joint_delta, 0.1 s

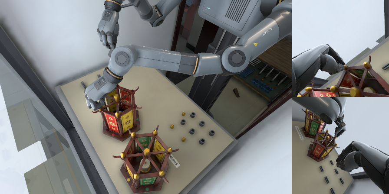R joints 24 27 -7 117 39 -95 1, 575 -199 336, 0 1 -100, 87 50 0, 0, tips 17 41 123, 24 53 125, 6 50 124, -13 41 61. L joints 60 9 -47 55 20 -62 49, 751 -19 250, 6 -1 -100, -100 6 -6, 0, tips 17 -40 124, 24 -53 125, 6 -52 124, -13 -40 67. Torso joints 800. Base. Camera 827 353 748, -39 -47 -79, -80 60 4

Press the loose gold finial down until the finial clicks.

R500500500499500500500500t501503499i500497499m500499500r500500500 L499497498491499508501500t501493497i500505498m500504498r500500497 B500500500
